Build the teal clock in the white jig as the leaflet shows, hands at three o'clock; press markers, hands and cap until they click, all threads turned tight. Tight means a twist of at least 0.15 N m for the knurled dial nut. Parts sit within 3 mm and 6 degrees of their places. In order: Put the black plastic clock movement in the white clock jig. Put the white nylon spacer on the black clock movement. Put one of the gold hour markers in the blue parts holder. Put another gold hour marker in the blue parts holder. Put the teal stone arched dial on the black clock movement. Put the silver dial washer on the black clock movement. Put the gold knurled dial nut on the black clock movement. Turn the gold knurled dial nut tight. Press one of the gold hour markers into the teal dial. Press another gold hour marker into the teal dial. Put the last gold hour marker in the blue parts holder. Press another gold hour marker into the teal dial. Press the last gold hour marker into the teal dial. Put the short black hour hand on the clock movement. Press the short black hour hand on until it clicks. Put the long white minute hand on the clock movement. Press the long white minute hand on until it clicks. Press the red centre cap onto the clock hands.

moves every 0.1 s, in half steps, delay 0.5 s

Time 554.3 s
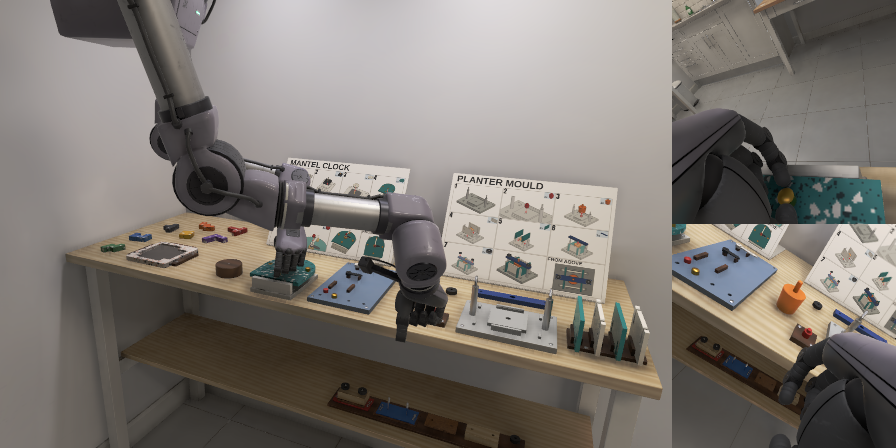C517 R533611441488599503543502590014t515527608i523567610m505543574r489540566l473537559e456536417 L467620528484599499484499599005t516468608i522440610m505456575r489460567l473462560e406535534

Lm500500497r500500497l500500497
Lt501493498i500507497m500500497r500500497
Lm500500497r500500497l500500498
Lm500500497r500500497l500500498
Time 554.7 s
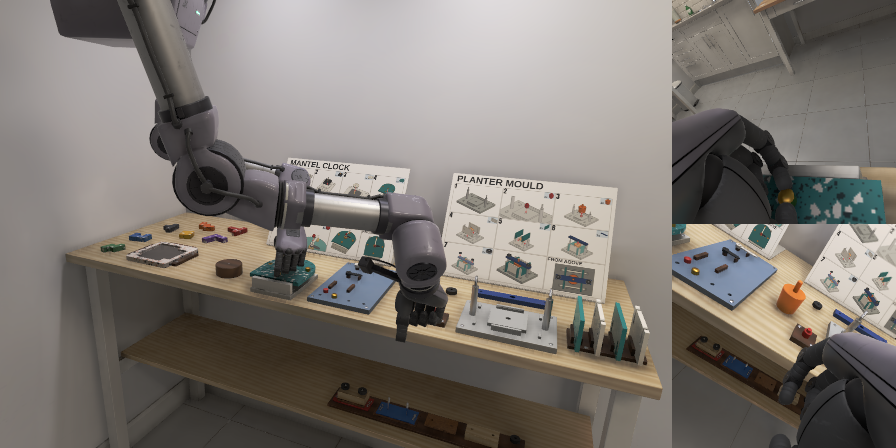C517 R533611441488599503543502590014t515527608i523567610m505543574r489540566l473537559e456536417 L467620528484599499483499599004t516468608i522443610m505456574r489460566l473462560e406535534

Lm500500497r500500497l500500498
Lt501492496i499509495m500500497r500499497l500500498
Lt502484492i499515490m500500497l500499498
Lt503477487i498521484m500500497l500499498
L497502501r500499498l500499498
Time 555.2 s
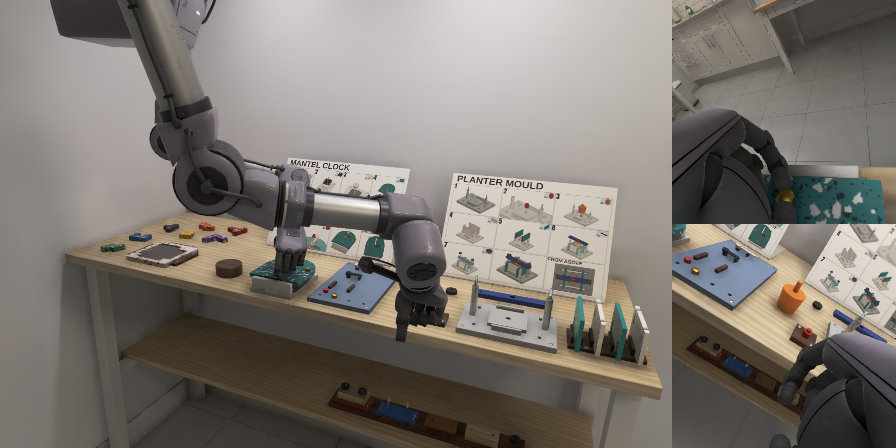C517 R533611441488599503543502590014t515527608i523567610m505543574r489540566l473537559e456536417 L467620528484599499483499599002t516467608i522444610m505456570r489460561l473462556e406535534

L497504501t504476486i498522483m500499498l500499498
L497506501t505477487m500499498
L497508501i498523483r500499499l500499499
L495508501
